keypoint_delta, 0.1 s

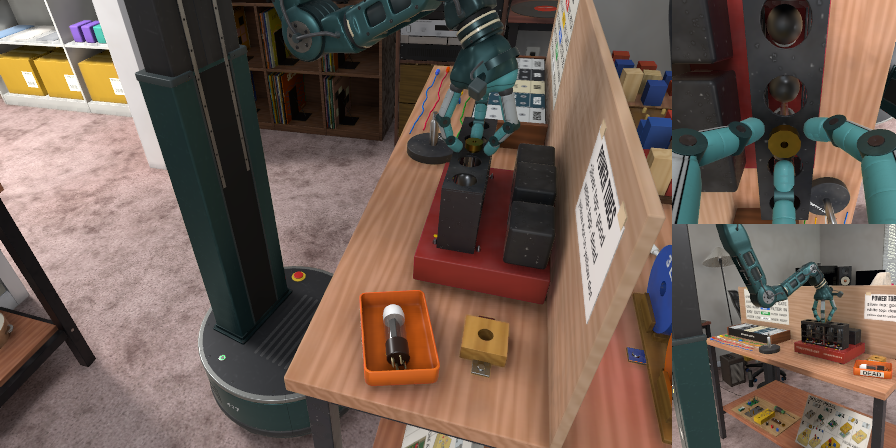R 199 366 681, 0 100 0, -65 0 76, 40, tips 0 -28 152, 24 14 152, -25 14 153. Camera 558, -4 61 79, 100 6 0

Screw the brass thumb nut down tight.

R500500500496500506505500495t500505500i496497500m505497500
